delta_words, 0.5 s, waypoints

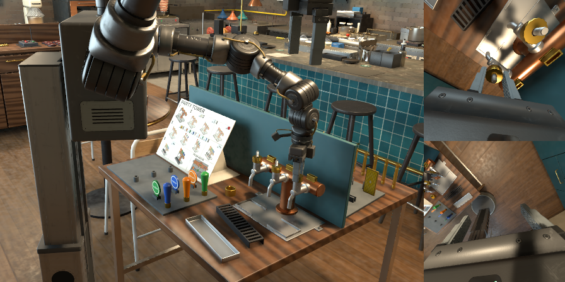R 179 127 807, 0 100 0, 15 0 -99, 110. L 301 608 1265, 0 100 0, 46 0 89, 35. Base. Camera 817, 1 36 93, 100 -2 0

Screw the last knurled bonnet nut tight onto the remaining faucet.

R right 1 L right 1 away 1 tipaway 1 cw 70 close 10 B500500500
